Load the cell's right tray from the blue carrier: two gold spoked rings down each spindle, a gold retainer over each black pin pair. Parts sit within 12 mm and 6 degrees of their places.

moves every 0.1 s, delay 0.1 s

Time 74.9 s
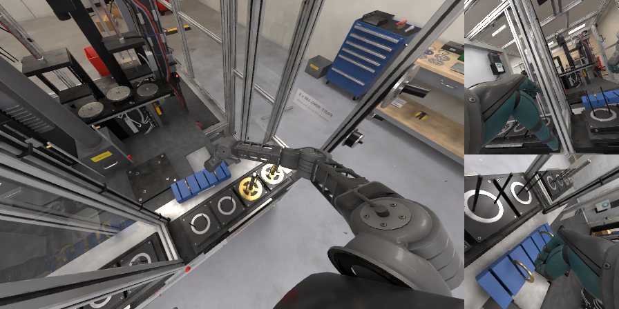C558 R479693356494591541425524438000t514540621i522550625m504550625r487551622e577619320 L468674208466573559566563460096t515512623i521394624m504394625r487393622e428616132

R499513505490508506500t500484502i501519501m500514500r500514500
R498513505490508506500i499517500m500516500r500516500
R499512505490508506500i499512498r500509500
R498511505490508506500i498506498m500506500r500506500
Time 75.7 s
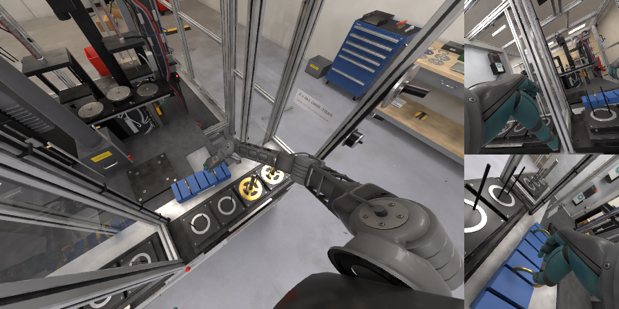C558 R478702359488597520413500450034t514522624i522571626m503571626r487570622e572624316 L468674208466573559566563460096t515512623i521394624m504394625r487393622e429616132

hold
R498510503t500504501i500494500m500494500r500495500
R496520506
R495522505t500504500i500494499m500494499r500495500
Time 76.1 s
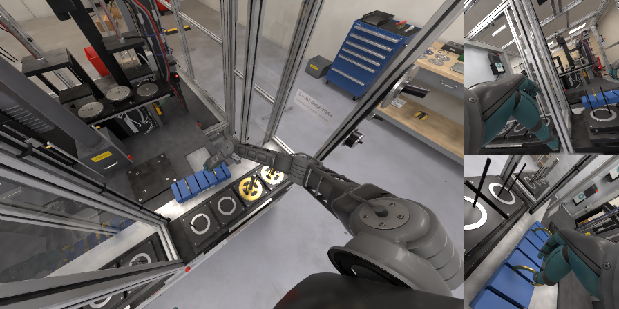C558 R478705360488597521413500450029t515524624i521568626m504568626r487568622e570624316 L468674208466573559566563460096t515512623i521394624m504394625r487393622e428616132

R497519504t500506500i500493500m500494500r500495500
R499515503t500506500m500494500r500495500
R499510502t500505500i500495500m500495500r500495500
Rt500505500i500494500m500494500r500495500
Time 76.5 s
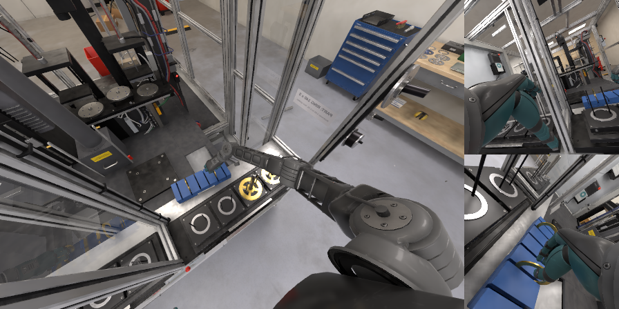C558 R477713361488597521413500450015t515531625i521560626m504561626r487562622e562626314 L468674208466573559566563460096t515512623i521394624m504394625r487393622e428616132

Rt500506500i500494500m500494500r500495500
Ri500494500m500494500r500495500
Rt500506500i500494500m500494500r500494500
Rt500506500r500494500
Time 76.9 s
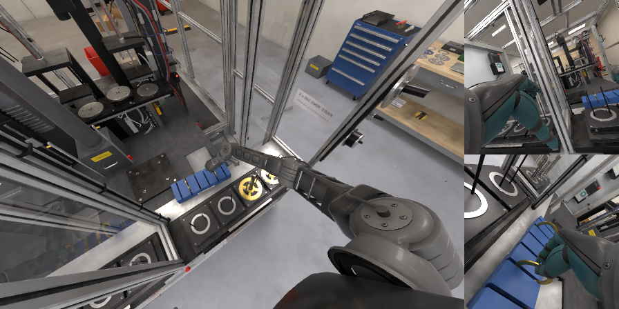C558 R476713361488597521413500450003t515536625i521554626m504554626r487556622e561626313 L468674208466573559566563460096t515512623i521394624m504394625r487393622e428616132

Rt501508497i500495498m500498498r500492500
Rt502520492i499489495m500495496
Rt504530485i498483492m501492495r501495498
Rt504533483i498482491m501492496r502494497
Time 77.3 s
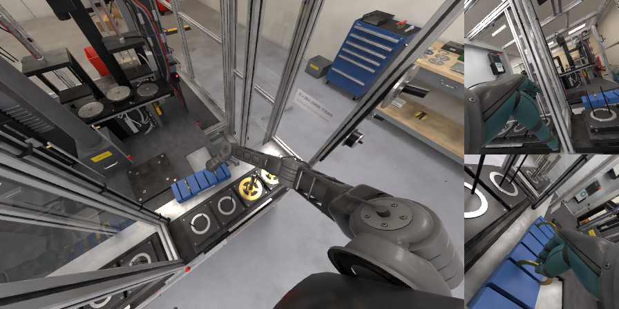C558 R476713361488597521413500450000t515538625i521552625m504552625r487550623e561626313 L468674208466573559566563460096t515512623i521394624m504394625r487393622e428616132

Ri497481491m501492496r502493497
Rr501495498
Rt502532484
R500498500r501494497
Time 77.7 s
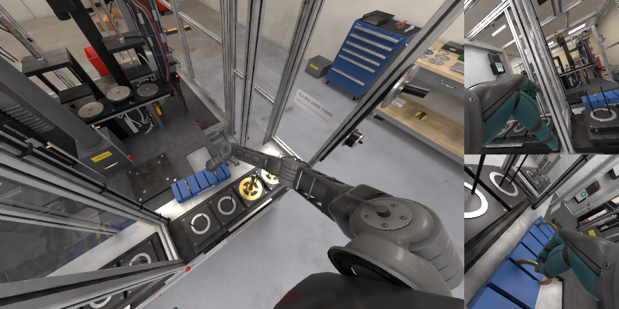C558 R476713361488597521413500450000t516538624i521551626m505551625r487550622e561626313 L468674208466573559566563460096t515512623i521394624m504394625r487393622e428616132

R500486501500501500500
R500472501501500500500
R500465500506496497500
R500466496512491494500
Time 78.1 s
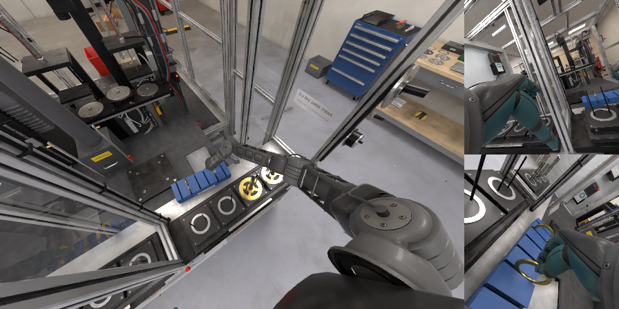C558 R477705362489597522414502449000t516539624i520552626m505551625r487549622e565625315 L468674208466573559566563460096t515512623i521394624m504394625r487393622e428616132

R502469491517487492500
R506474486520485491500
R509477481522484491500
R511479476523483491500
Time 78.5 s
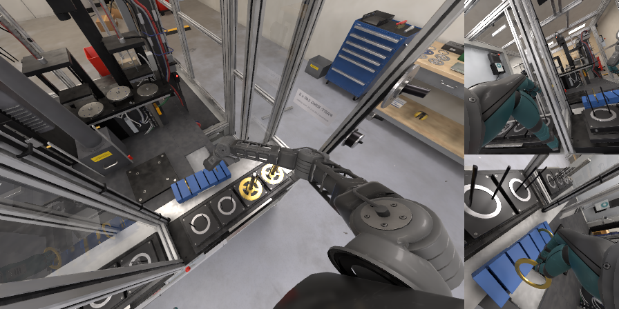C558 R478693358494589546427527437000t516539624i520552626m505551625r487547621e575620320 L468674208466573559566563460096t515512623i521394624m504394625r487393622e428616132

R513481472523483491500i499479490
R515483470522483492500
R517485468521482492500
R518487467521481492500
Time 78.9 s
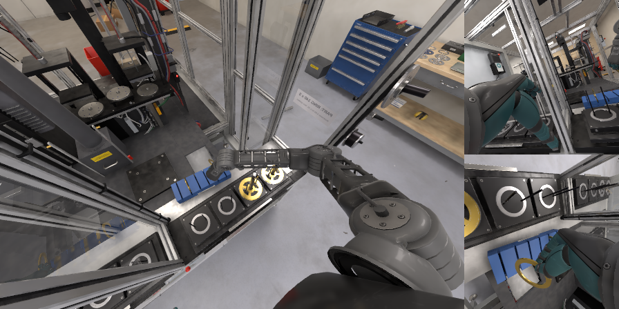C558 R484684347488570571449557435000t516539624i520552626m505551625r487547621e585616321 L468674208466573559566563460096t515512623i521394624m504394625r487393622e428616132

R518488466522481492500
R519489466522481492500
R520490467521482491500
R520493468521482491500
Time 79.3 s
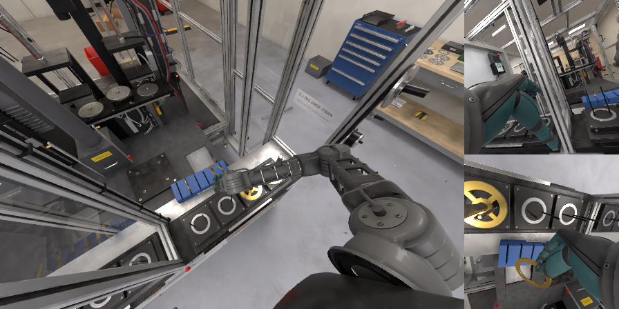C558 R492678332473547584476581447000t516539624i520552626m505551625r487547621e592614320 L468674208466573559566563460096t515512623i521394624m504394625r487393622e428616132

R520496468521481492500
R520499470521481492500
R520504471521481492500t501531484m500494497r501498499e508502495
R519508473522481493500
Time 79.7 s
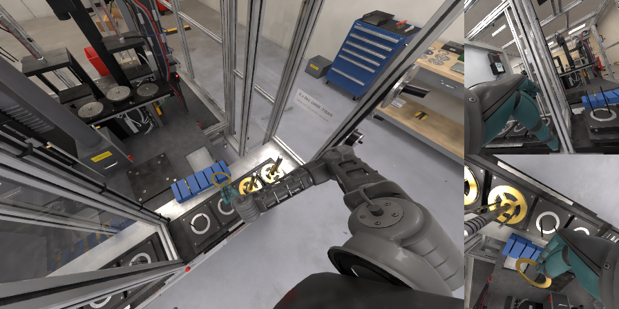C558 R500676319453525585499596471000t516539624i520552626m505551625r487547621e597614318 L468674208466573559566563460096t515512623i521394624m504394625r487393622e428616132

R519513475522481493500
R518518478521482493500
R514522482519484495500
R510523487516486496500
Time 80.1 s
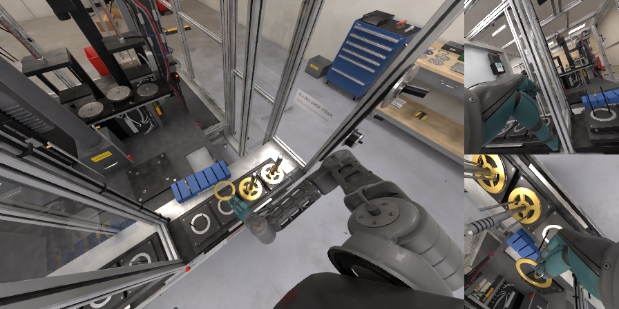C558 R507682308432506573513599504000t516539624i520553626m504551625r488547621e600617315 L468674208466573559566563460096t515512623i521394624m504394625r487393622e428616132

R506516492509492498500
R503507497
hold
R500500500500500500500
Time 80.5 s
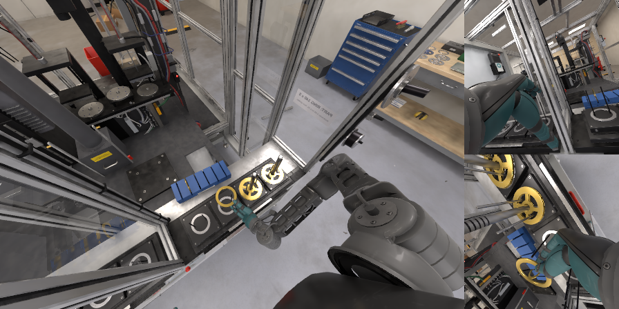C558 R509687305425500566515597517000t516539624i520553626m504551625r488547621e600619312 L468674208466573559566563460096t515512623i521394624m504394625r487393622e428616132

hold
hold
hold
R500503499499500501500
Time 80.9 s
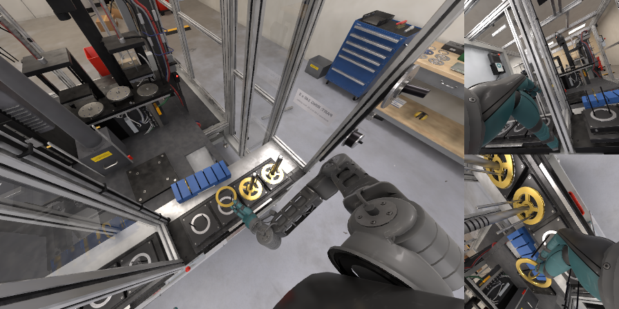C558 R509687305425500566515597517000t516539624i520553626m504551625r488547621e600619312 L468674208466573559566563460096t515512623i521394624m504394625r487393622e428616132

R500506498498500501500t501531485i499478489r500498499
R500508497498500501500
R499508498498500501500
R499512498
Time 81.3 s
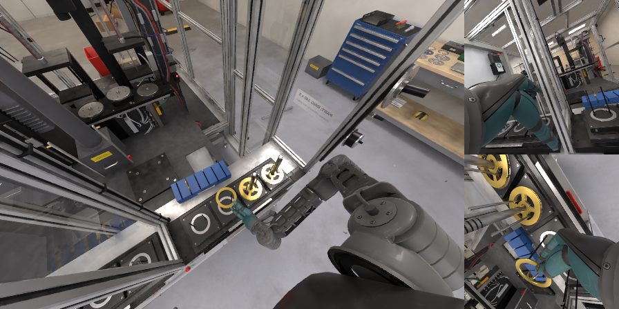C558 R509690304425501566514598514000t516539624i520552626m504551625r487548621e600620312 L468674208466573559566563460096t515512623i521394624m504394625r487393622e428616132

R500517500
R500525500
R500531500
R500535499498500499500
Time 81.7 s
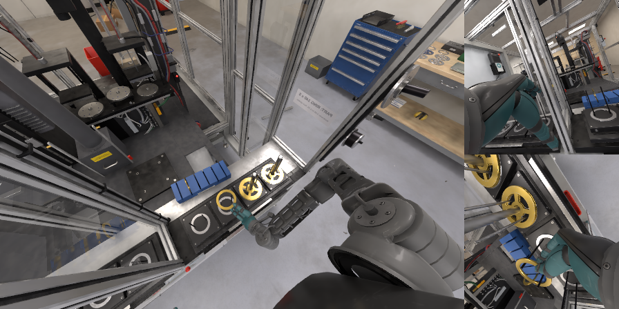C558 R509699304425501566513598514000t516539624i520552626m504551625r487548621e598623310 L468674208466573559566563460096t515512623i521394624m504394625r487393622e428616132

R500535499495500497500
R500525501490501494500e492502502
R499514501486502492500
R499508501485501491500
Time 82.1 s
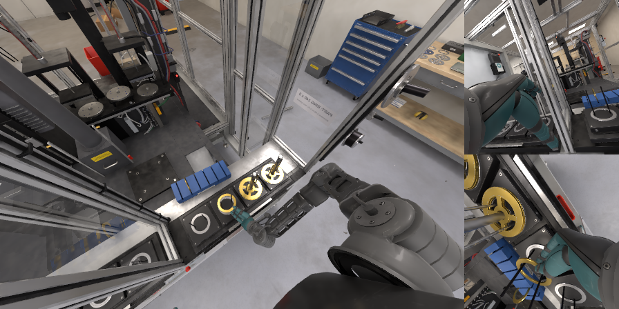C558 R509712304426512566519598503000t516539624i520552626m504551625r487548621e594627307 L468674208466573559566563460096t515512623i521394624m504394625r487393622e429616132

R499508500485501491500
R499508501485502491500
R498508502484502491500
R498508501484501491500
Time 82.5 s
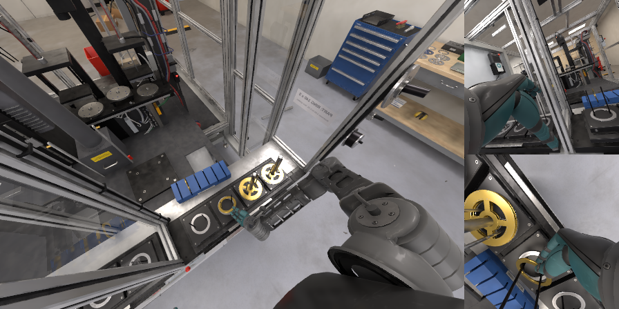C558 R509716304431537563532593481000t516539624i520552626m504551625r487548621e593623312 L468674208466573559566563460096t515512623i521394624m504394625r487393622e428616132

R498508502486501492500
R499505501491501495500
hold
hold
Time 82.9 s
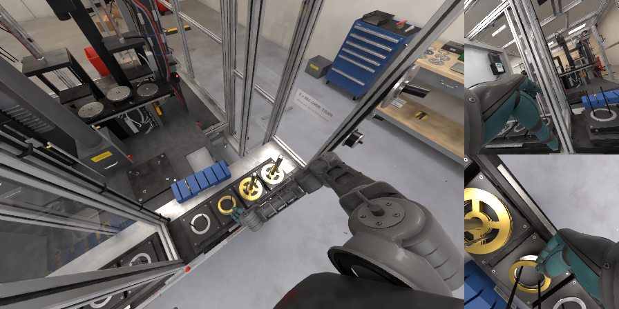C558 R508719304436553556540585465000t515540624i520552626m504553626r487548621e590621315 L468674208466573559566563460096t515512623i521394624m504394625r487393622e429616132

hold
Rt500523490i499483493m500493497r501498499
R501500499t500508497i500494498m500498499r500499500
R502499499t500499500i500501500m500501500r500501500
R502498498t500497500i500503499m501503499r500504500
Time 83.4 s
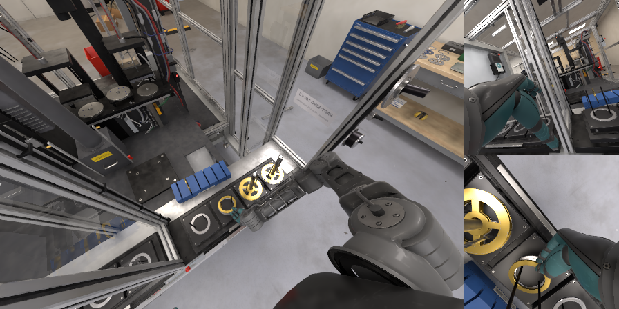C558 R508720304436553556540585465000t515540624i520553626m504553626r488548621e590621315 L468674208466573559566563460096t515512623i521394624m504394625r487393622e428616132

R503499497t500495500i500505500m500505499r500503499
R504500496t500492500i500511500m500508499r500513500
R505500495t500494500i500509499
R506499494t500497500i500504499
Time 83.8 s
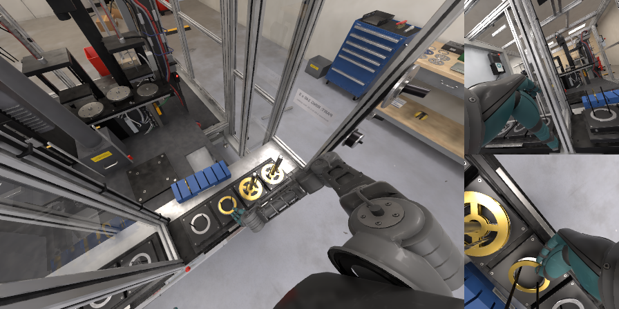C558 R510719303436553556540585465010t515534624i521559626m504559626r487553621e591621315 L468674208466573559566563460096t515512623i521394624m504394625r487393622e428616132

R508498492i500499500m500501500
R510498491m500499500
R507498494m500499500
hold
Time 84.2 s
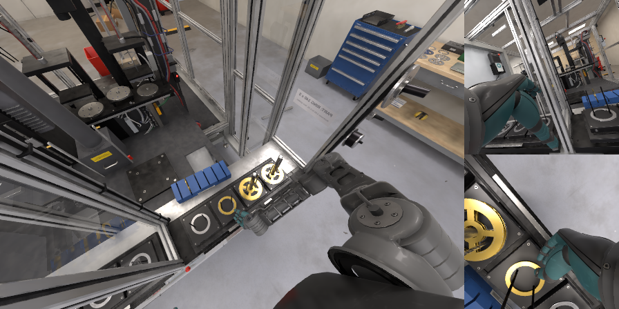C558 R513718299436553556540585465017t515531624i521563626m504563625r487562621e594620314 L468674208466573559566563460096t515512623i521394624m504394625r487393622e428616132

hold
hold
R497487497500506501500t500494500i500506499m500506500r500507500
R493471495499512503500t500492500i500508499m500509500r500509500
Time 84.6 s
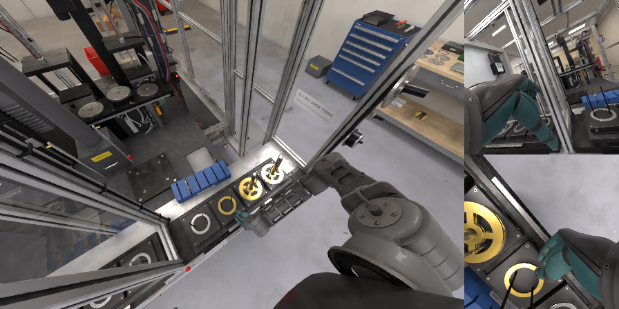C558 R514718299437553556540585465016t515531624i521562626m504562625r487562621e594620314 L468674208466573559566563460096t515512623i521394624m504394625r487393622e428616132

R484460495498519504500
R475455496496525503500m500504500
R466454498494528503500
R463456502492528503500
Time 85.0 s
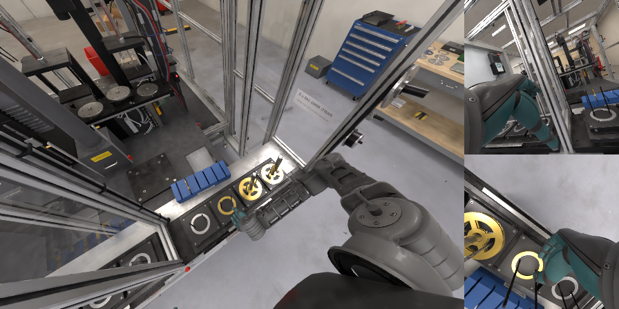C558 R508703297451553569525585453032t515524624i521570625m504570625r487571621e592621314 L468674208466573559566563460096t515512623i521394624m504394625r487393622e428616132

R460462507489527503500
R457468512487527503500
R455475518486526504500
R454482521486525506500
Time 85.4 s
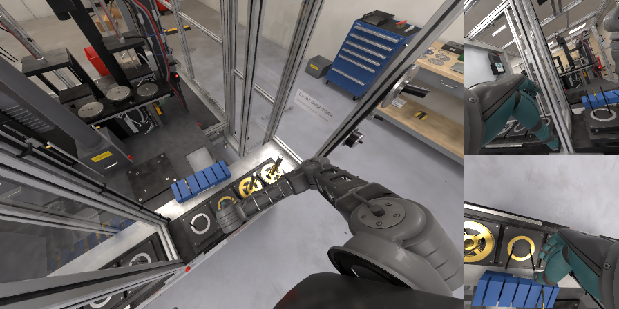C558 R491686300479563575498577436032t514523624i521570625m504570625r487571621e579625314 L468674208466573559566563460096t515512623i521394624m504394625r487393622e428616132

R455490524485524508500
R456497525484523510500
R458506526485522512500
R459513526485521514500
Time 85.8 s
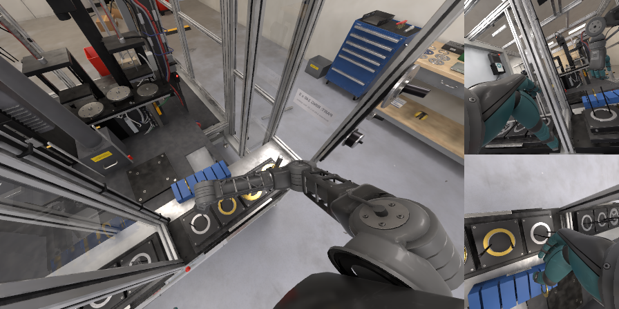C558 R473682310497578563465558427032t514523624i521570625m504570625r487571621e567627312 L468674208466573559566563460096t515512623i521394624m504394625r487393622e429616132

R462519526486520516500
R465524526487520518500
R467528525489519520500
R469530524491517521500
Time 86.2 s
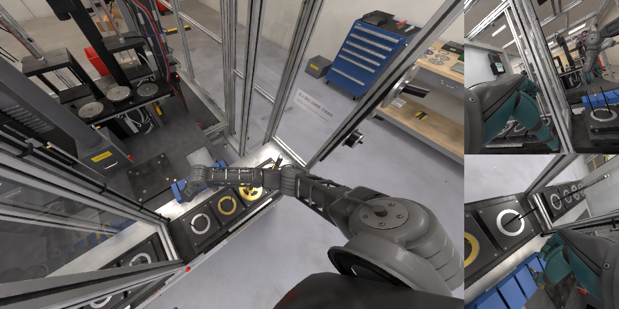C558 R456690320496589546432531434032t514523624i521570625m504570625r487571621e560631308 L468674208466573559566563460096t515512623i521394624m504394625r487393622e429616132

R474530522493514520500
R481528518496511516500
R490519511499506509500
R496510505501502504500
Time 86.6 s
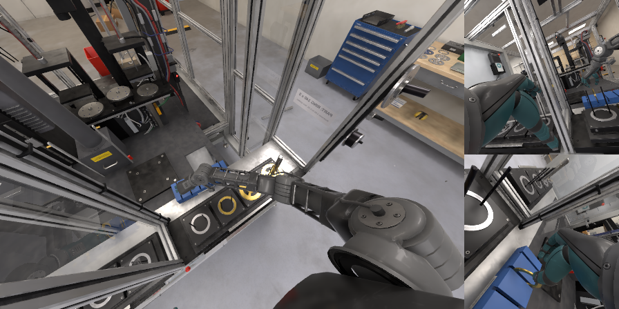C558 R444702329481591537414503449032t514523624i521570625m504570625r487571621e555634301 L468674208466573559566563460096t515512623i521394624m504394625r487393622e429616132

hold
hold
hold
R498510506t501505501i500497501m500495500r500495500
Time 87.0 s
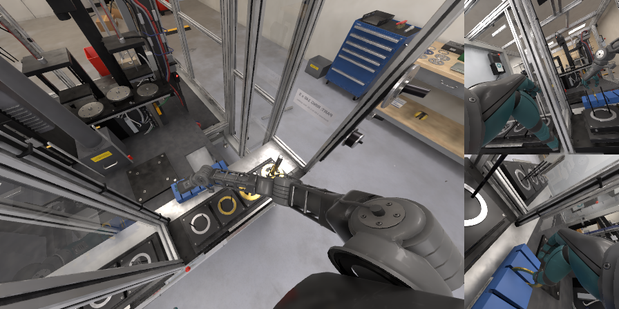C558 R442704330478590538413500451032t514523624i521570625m504570625r487571621e554635300 L468674208466573559566563460096t515512623i521394624m504394625r487393622e428616132

R496519510
R494520510t500505500i500496500m500495500
R495517508t500506500i500494500m500495500r500495500
R497513506t500506500i500494500m500495500
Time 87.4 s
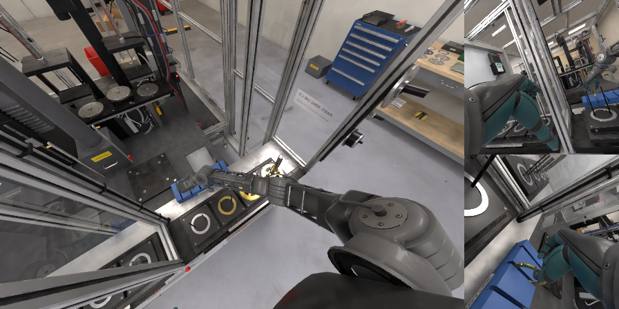C558 R441710334478590538413500451024t515528625i521567626m504566625r487567621e549633300 L468674208466573559566563460096t515512623i521394624m504394625r487393622e428616132

R498509503t500505500i500495500m500495500r500495500
R499504501t500505500i500494500m500495500r500495500
Rt500506500i501494500m500495500r500495500
Ri500494500m500495500r500495500
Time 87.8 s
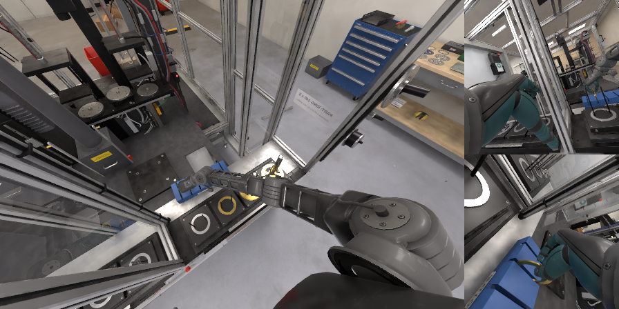C558 R440714335478590538413500451012t515534625i521561626m504560625r487561621e545632299 L468674208466573559566563460096t515512623i521394624m504394625r487393622e428616132

Rt500506500i500493500m500495500r500495500
Rt500506500i500494500m500494500r500495500
Rt500507498i500495498m500498499r500492500
Rt502519492i499490495m500496497
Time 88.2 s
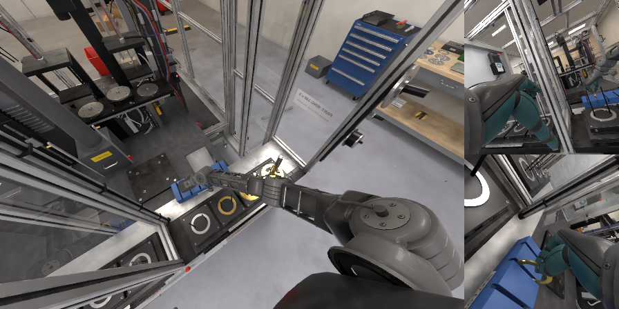C558 R440714335478590538413500451002t515538626i521554627m504555626r487555622e545632299 L468674208466573559566563460096t515512623i521394624m504394625r487393622e428616132

R500501500t504530485i499484492m500493495
Rt504533482i498482491m501492495r501495498
Rt504533483i498481491m501491496r502494497
hold
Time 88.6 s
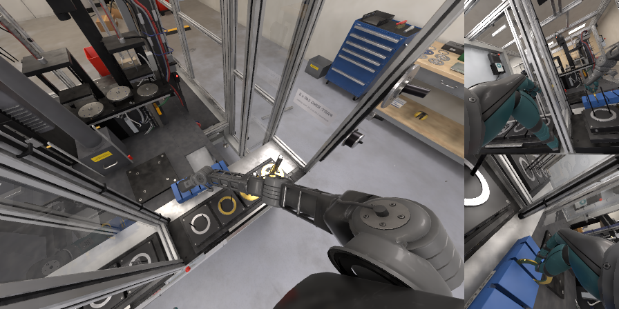C558 R440714335478590538413500451000t517540625i525553625m504553624r487551622e545632299 L468674208466573559566563460096t515512623i521394624m504394625r487393622e428616132

Rt502532484m500492497r501495498
R500498500
R500485500
R500471500501499499500
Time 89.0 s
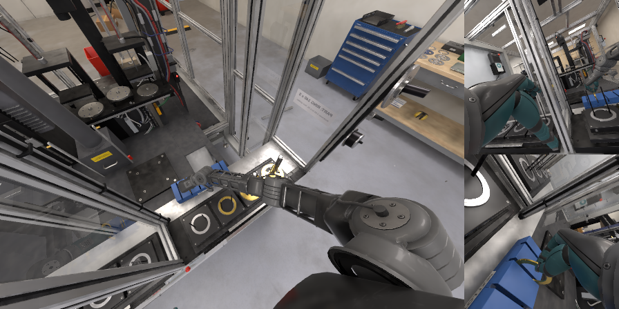C558 R440714335478590538413500450000t516540624i519553625m504553625r487551622e545632299 L468674208466573559566563460096t515512623i521394624m504394625r487393622e428616132

R500464499506495496500
R501465496513490493500
R503469490518486491500
R507473485522483490500t502531484i501479491r500501500
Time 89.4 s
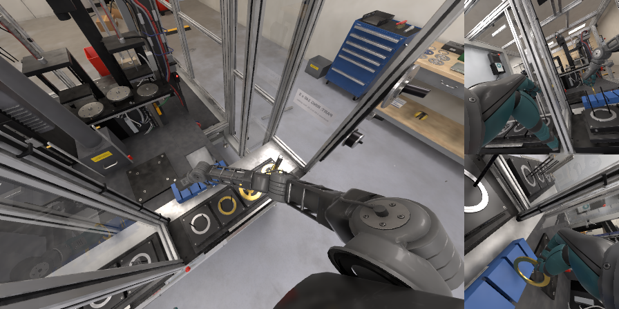C558 R440701335480587545418510444000t516541624i518554626m504553625r488547620e551631304 L468674208466573559566563460096t515512623i521394624m504394625r487393622e428616132

R511476479523482491500
R515478475523482491500
R518480470524482492500
R519481467524482492500
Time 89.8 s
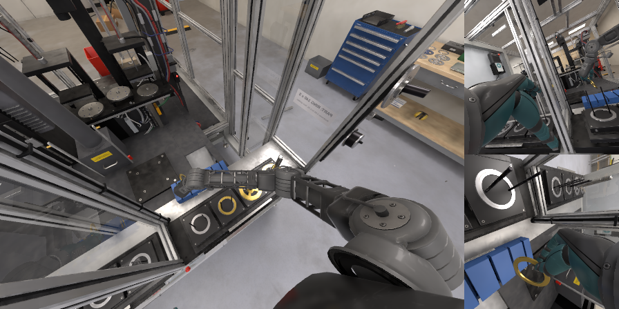C558 R445689327476571566438541434000t517541624i520554626m504553625r488548620e557630308 L468674208466573559566563460096t515512623i521394624m504394625r487393622e428616132

R520484465523482491500
R521485464523482491500
R522487464524482490500t501531484i499479489m501491495
R523489464524483490500
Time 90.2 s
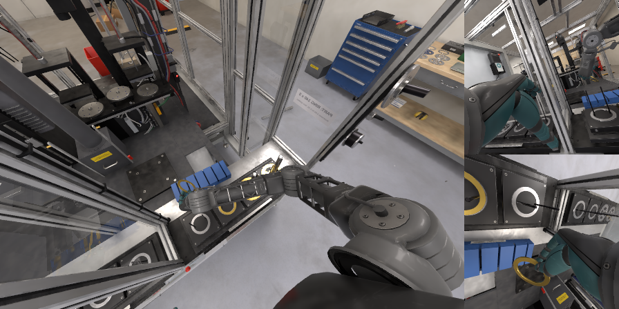C558 R453681313463549579463571440000t517541624i520554626m504553625r488548620e563630309 L468674208466573559566563460096t515512623i521394624m504394625r487393622e428616132

R522491466524483490500
R522494467524484489500
R522500468524484489500t500531484i498480491
R521505469524484490500
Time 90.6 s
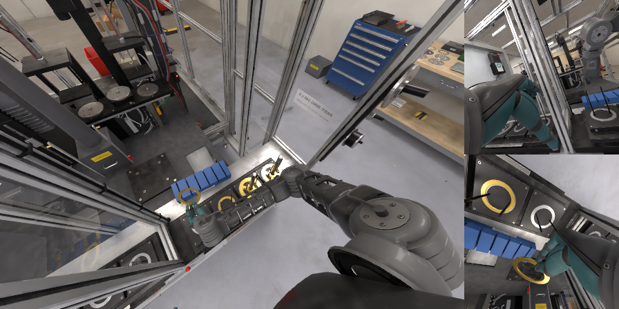C558 R462676298448526581489592463000t517541624i522554625m505553625r488549621e564630309 L468674208466573559566563460096t515512623i521394624m504394625r487393622e428616132

R521512472525485490500
R519517475524485490500i500478490
R515522480522487491500
R511524486519490493500
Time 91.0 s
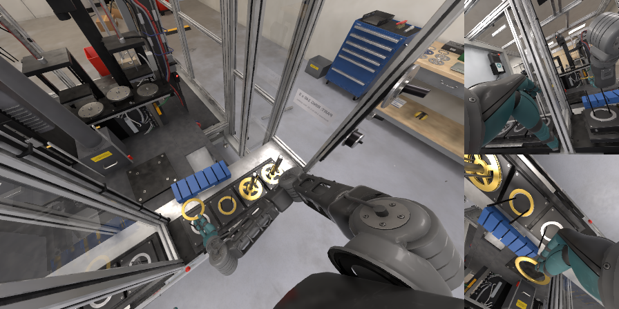C558 R470680285432507573509600498000t516541624i519554626m505553625r488548620e562632306 L468674208466573559566563460096t515512623i521394624m504394625r487393622e428616132

R506518492511494496500
R503509496
hold
hold
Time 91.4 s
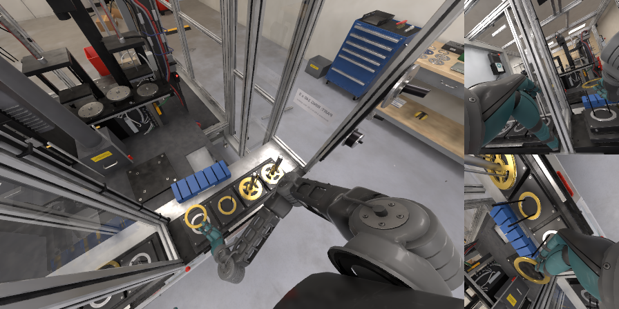C558 R473687281425500566515597518000t516541624i521554626m505553625r488548621e561635302 L468674208466573559566563460096t515512623i521394624m504394625r487393622e428616132

hold
hold
Rt499531484i498480490r500500501
R500500500
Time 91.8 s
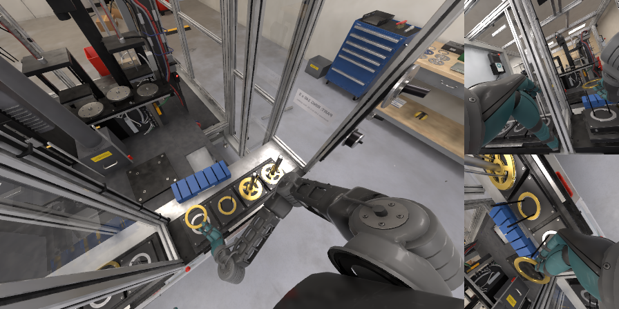C558 R474687281425500566515597517000t516541624i521554626m505553625r488548621e561635302 L468674208466573559566563460096t515512623i521394624m504394625r487393622e428616132

R499503498497500503500
R498505496494500505500i497481491r500497499
R498506495493500505500
R498507496494500505500
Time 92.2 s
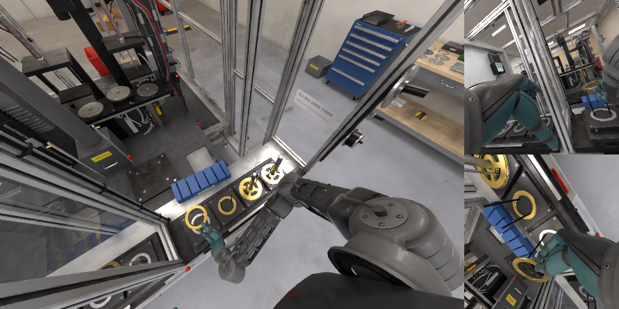C558 R473689279425500566511599511000t516541624i522553626m505554625r487549622e561635302 L468674208466573559566563460096t515512623i521394624m504394625r487393622e428616132

R498512497496500504500
R499517499
R500525499
R500532500
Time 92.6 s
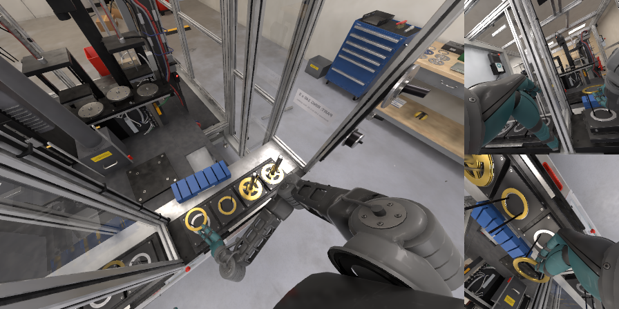C558 R472695279425500566506600506000t516541624i522554626m505554625r487549622e562636301 L468674208466573559566563460096t515512623i521394624m504394625r487393622e428616132

R500536500498500498500
R500534500496500496500r501496498
R500525500492500493500e495500499
R500514500489500491500
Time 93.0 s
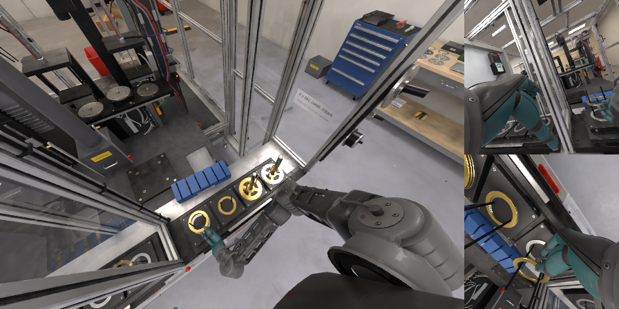C558 R473710278425506566510599502000t516541624i522554626m505553625r487549622e560639296 L468674208466573559566563460096t515512623i521394624m504394625r487393622e428616132

R499508502487500489500
R499508501486501489500
R498508501487501489500
R498508501487500489500
